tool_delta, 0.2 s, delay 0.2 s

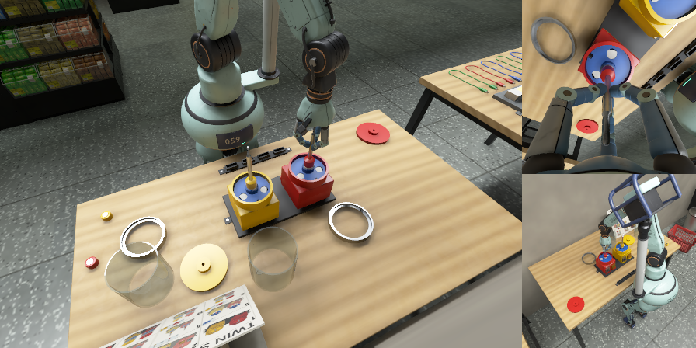R 126 492 532, 0 100 0, -50 0 87, 5, tips 0 -12 144, 7 5 142, -10 4 144. Base. Camera 718, -2 76 65, 100 3 0

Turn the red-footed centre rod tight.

R499501500500500569515t500523485i475484478m530486476 B500500500
